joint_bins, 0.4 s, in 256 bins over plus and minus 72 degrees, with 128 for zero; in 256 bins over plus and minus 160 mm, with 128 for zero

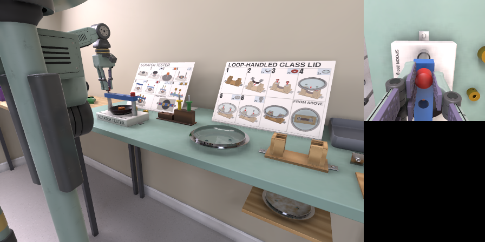R joints -75 110 73 84 71 108 89, 683 257 159, 0 -1 -100, 97 -24 0, 20. Torso joints 613. Base. Camera -67 -413 274, 89 33 -31, 34 -94 -2

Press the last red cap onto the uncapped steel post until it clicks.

127 127 129 130 129 127 127 19 128 128 128 128
